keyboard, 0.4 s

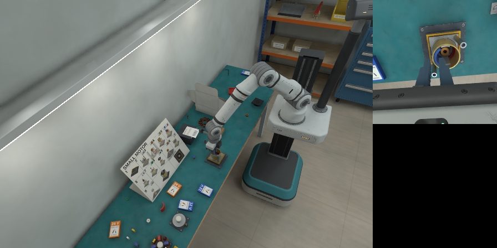R 45 1160 802, 0 100 0, 56 0 83, 14. Base. Camera 1273, -8 74 67, 99 11 0

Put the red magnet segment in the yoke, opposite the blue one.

> a48 r12 w2 e22 z10
